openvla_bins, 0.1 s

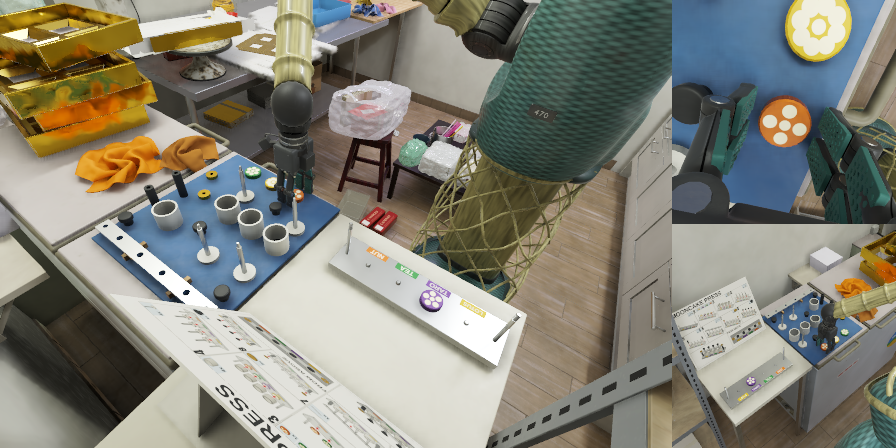R -102 -82 817, -6 69 72, 57 -57 59, 56. Camera 567, 7 -69 -72

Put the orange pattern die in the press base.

128 128 128 128 128 128 37
